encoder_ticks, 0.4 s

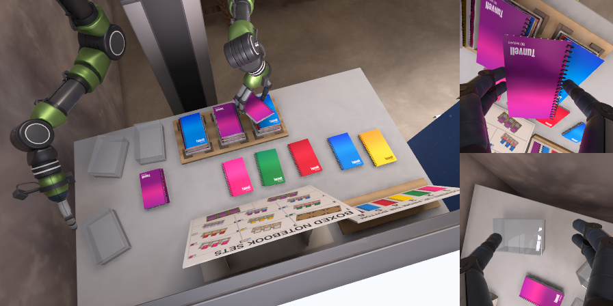R joints 32 -12 112 34 -55 111, 468 -421 161, 31 -29 -91, -91 -37 -19, 102, tips 0 -60 146, 12 59 147, -12 59 146. L joints -16 -31 128 -27 -109 -57, 268 201 132, 16 -15 -98, -34 92 -20, 78, tips 0 47 145, 12 -48 147, -12 -48 147. Torso joints 760. Base. Camera 755 26 881, -40 6 -91, 27 96 -6
2417,1909,3326,2430,1419,3310,102,0,-60,146,12,59,147,-12,59,146,1864,1694,3502,1741,808,1400,78,0,47,145,12,-48,147,-12,-48,147,760,0,0,2048

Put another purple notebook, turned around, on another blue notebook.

2417,1909,3326,2429,1419,3310,102,0,-60,145,12,59,147,-12,60,146,1888,1704,3424,1607,919,1143,63,0,33,144,12,-36,147,-12,-35,147,760,0,0,2048
